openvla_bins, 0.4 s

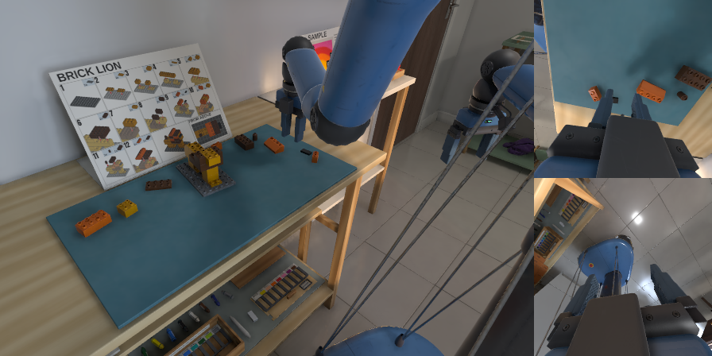R 502 -57 865, -1 81 58, 98 -11 18, 94. L 71 -123 959, -2 82 58, -74 -40 54, 35. Camera 539, 2 -81 -58

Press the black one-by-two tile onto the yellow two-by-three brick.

128 128 128 128 128 128 255 166 131 157 128 121 122 96
